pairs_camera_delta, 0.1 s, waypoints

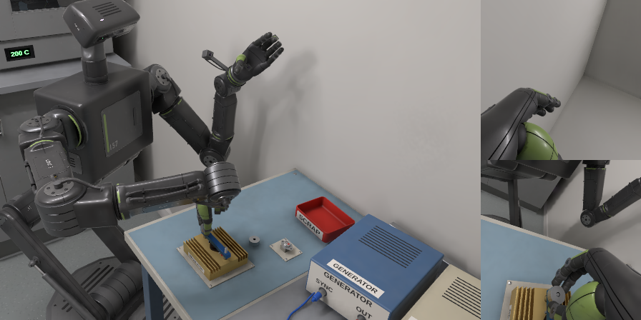R -80 154 1055, -5 85 52, -18 -52 83, 18, tips 16 31 124, 24 64 125, 6 63 125, -10 43 56, -22 42 51. L 34 -268 1136, 5 22 -98, -71 70 12, 96, tips 15 12 123, 21 -106 124, 4 -106 125, -13 -107 122, -28 -104 102. Base. Camera 756, 5 -85 -52

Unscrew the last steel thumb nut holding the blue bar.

R: rotation rx=-0.3 ry=+0.9 rz=+0.2 grip=+8 thumb thumb_x=+0 thumb_y=-5 thumb_z=+0 index index_x=+1 index_y=+5 index_z=+0 middle middle_x=+1 middle_y=+5 middle_z=+0 ring ring_x=+0 ring_y=-1 ring_z=+0 little little_x=+0 little_y=+0 little_z=+0 | L: position x=+0 y=+0 z=+0 rotation rx=+0.1 ry=+0.0 rz=+0.0 thumb thumb_x=+0 thumb_y=+0 thumb_z=+0 index index_x=+0 index_y=+0 index_z=+0 middle middle_x=+0 middle_y=+0 middle_z=+0 ring ring_x=+0 ring_y=+0 ring_z=+0 | base forward=+0 left=+0 turn_left=+0.0
